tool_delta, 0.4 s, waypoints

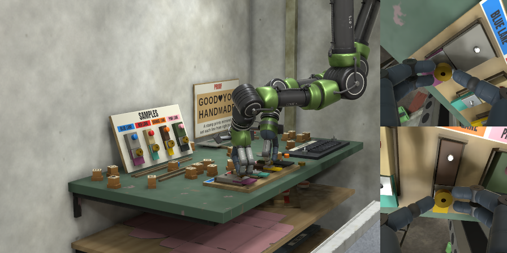R 251 396 1721, 1 100 6, 32 -6 94, 23, tips 0 -21 129, 12 19 130, -12 20 130. L 146 395 1572, 2 100 -6, -24 6 97, 24, tips 0 21 129, 12 -20 129, -12 -20 130. Base. Camera 435, 0 16 99, 100 1 0

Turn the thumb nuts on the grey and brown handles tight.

R501498499501508376501t500500500i500501500m500500500 L500500500500494391502t500501500i500499501m500499501 B500500500
